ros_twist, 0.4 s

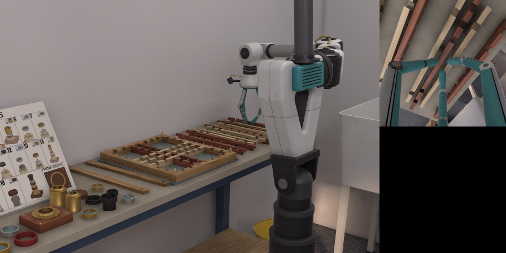R 568 -548 48, 0 0 -100, 2 -100 0, 23, tips 0 -18 199, 16 9 200, -15 9 200. Base. Camera -865 1458 689, 64 -72 -26, -75 -66 0

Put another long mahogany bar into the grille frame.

twist: {linear: {x: 0.001, y: 0.001, z: -0.036}, angular: {x: -0.01, y: -0.01, z: 0.00}}
gripper: {position: 0.023}
thumb: {thumb_x: 0.000, thumb_y: 0.000, thumb_z: 0.000}
index: {index_x: 0.000, index_y: 0.000, index_z: 0.000}
middle: {middle_x: 0.000, middle_y: 0.000, middle_z: 0.000}
cmd_vel: {linear: {x: 0.000, y: 0.000}, angular: {z: 0.000}}
